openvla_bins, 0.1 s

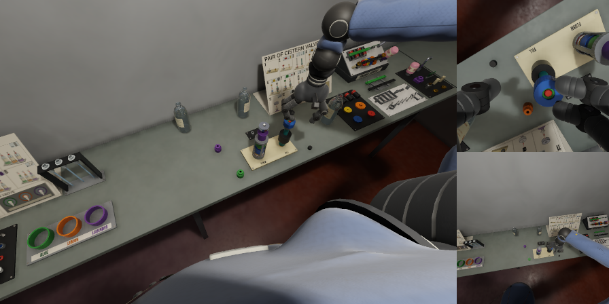R 282 -134 856, -1 54 84, -99 -11 6, 59, tips 0 -49 176, 15 32 161, -15 33 161. Base. Head -21 57. Camera 890, 0 -55 -84

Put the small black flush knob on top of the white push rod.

137 128 132 128 132 134 69 128 131 124 128 127 128 128 128 128 128 128 128 128 128
